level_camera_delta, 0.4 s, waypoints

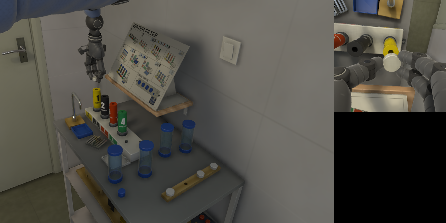R -298 581 1272, -2 100 2, -64 -3 76, 22, tips 0 -22 176, 15 23 178, -15 22 178. Base. Camera 814, 4 51 86, 100 -8 0

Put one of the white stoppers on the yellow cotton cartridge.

R499521502500500500483t500532484i500473489m500476490 B500500500
